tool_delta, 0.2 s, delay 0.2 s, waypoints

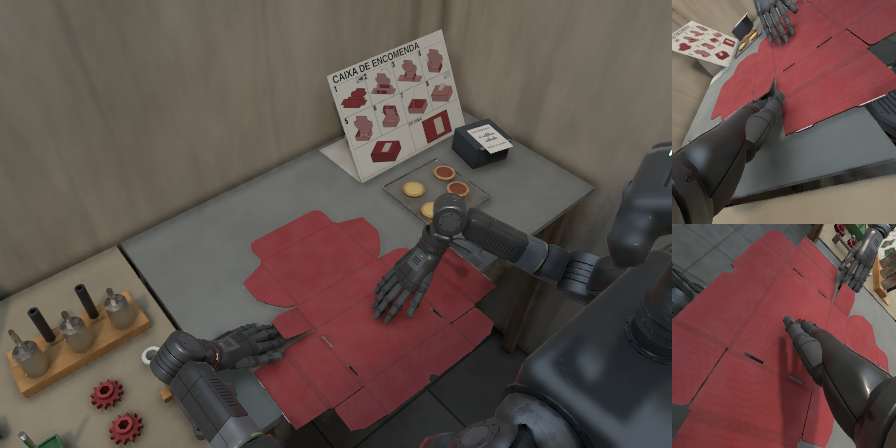R 187 988 756, 18 98 13, -82 22 -53, 32, tips 56 104 75, 27 144 96, 4 157 97, -18 145 97, -40 123 85. L -183 1012 575, 4 100 4, -66 5 -75, 28, tips 56 -104 74, 26 -141 100, 5 -152 102, -18 -145 97, -40 -123 85. Base. Camera 1838, 0 71 71, 100 0 0

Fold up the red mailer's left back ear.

R501498504503501500486t500500500i500500501m499486515r501500500l499500500 L500498498500500500501t500500500i500497496m500499499r500500500l500500501 B500500500
